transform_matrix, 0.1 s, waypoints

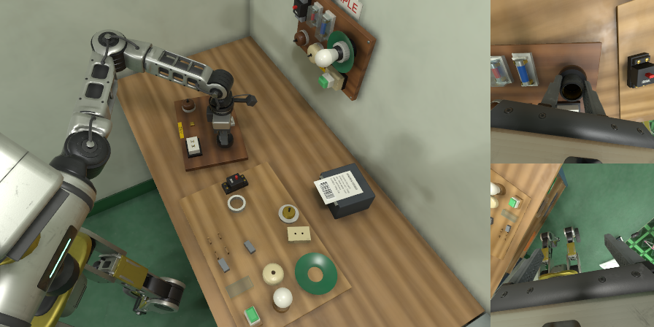R 352 -197 331, 0 0 -100, 0 -100 0, 110. L 275 518 76, 0 0 -100, 19 -98 0, 37. Base. Camera 499 -152 933, -13 55 -82, 98 22 -1
right matrix: 1.000 0.000 0.000 0.352 0.000 -1.000 0.001 -0.197 0.000 -0.001 -1.000 0.331; gripper: 0.110
left matrix: 0.981 0.192 0.003 0.275 0.192 -0.981 0.001 0.518 0.003 -0.001 -1.000 0.076; gripper: 0.037
base: 0.000 0.000 0.000

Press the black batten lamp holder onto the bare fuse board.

right matrix: 1.000 0.000 0.000 0.352 0.000 -1.000 0.000 -0.196 0.000 0.000 -1.000 0.331
left matrix: 0.981 0.193 0.001 0.273 0.193 -0.981 0.002 0.520 0.001 -0.002 -1.000 0.069; gripper: 0.034
base: 0.001 0.000 0.000
